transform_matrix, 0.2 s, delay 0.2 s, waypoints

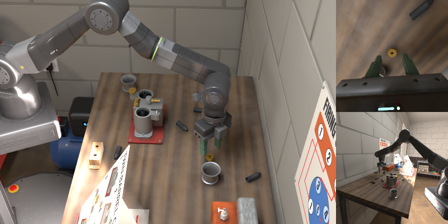R 583 -449 56, 0 0 -100, 97 26 0, 48. Base. Camera 117 -1260 1028, 28 69 -67, 93 -37 0
matrix: -0.261 0.965 -0.005 0.583 0.965 0.261 0.002 -0.449 0.003 -0.004 -1.000 0.056; gripper: 0.048
base: 0.000 0.000 0.000

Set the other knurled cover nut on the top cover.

matrix: -0.260 0.965 -0.004 0.583 0.965 0.260 0.002 -0.449 0.003 -0.004 -1.000 0.033
